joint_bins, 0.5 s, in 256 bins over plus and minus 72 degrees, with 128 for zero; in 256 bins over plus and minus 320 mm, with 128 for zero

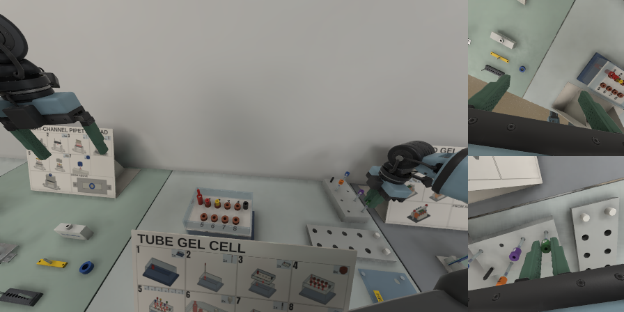R joints 102 82 -93 93 -91 80 -63, 416 -550 941, 0 0 -100, -96 28 0, 16. L joints 129 47 -87 87 -76 109 -137, 504 298 1201, 0 0 -100, 0 -100 0, 110. Torso joints 470. Base. Camera 156 -15 1404, 79 -13 -60, -17 -99 0

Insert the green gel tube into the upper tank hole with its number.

131 129 131 129 129 134 128 0 128 128 128 128 128 128 128 255 128 128 128 128
